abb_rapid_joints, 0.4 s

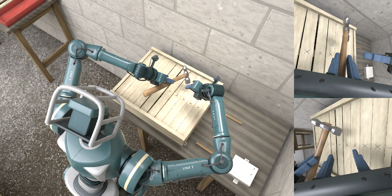R joints 101 51 -88 88 -62 68 28, 547 -172 271, 22 59 -78, 19 -81 -56, 50. L joints 124 21 -113 103 -98 39 94, 524 -49 284, 56 -47 -68, -17 -87 46, 20. Torso joints 259. Base. Camera -81 -406 1287, 38 34 -86, 60 -80 -5
T_ROB_R: MoveAbsJ [101.0,51.3,-88.1,88.3,-62.3,67.5,28.2], vmax, fine, tool0;
T_ROB_R: g_MoveTo 50.4;
T_ROB_L: MoveAbsJ [124.2,20.5,-113.1,103.2,-98.4,39.4,93.5], vmax, fine, tool0;
T_ROB_L: g_MoveTo 19.6;
Set_torso [259.1];
Set_base [0.0,0.0,0.0];

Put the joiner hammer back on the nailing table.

T_ROB_R: MoveAbsJ [102.1,35.9,-87.4,68.2,-52.9,78.2,36.9], vmax, fine, tool0;
T_ROB_L: MoveAbsJ [125.7,24.6,-111.2,104.1,-92.3,45.7,103.0], vmax, fine, tool0;
T_ROB_L: g_MoveTo 0.4;
